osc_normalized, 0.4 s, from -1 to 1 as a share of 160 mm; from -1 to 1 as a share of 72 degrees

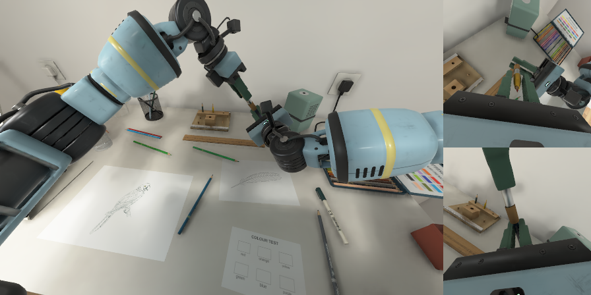R 704 -50 125, 96 29 -6, 26 -73 63, 10. L 679 -3 190, 23 -59 -77, -84 -53 16, 22. Base. Camera 258 10 368, 73 9 -68, 12 -99 0

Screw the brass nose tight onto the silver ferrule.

[0.000, 0.000, 0.000, 0.000, 0.000, 0.000, 1.00, 0.000, 0.000, 0.000, -0.001, 0.002, 0.003, 1.00, 0.000, 0.000, 0.000]
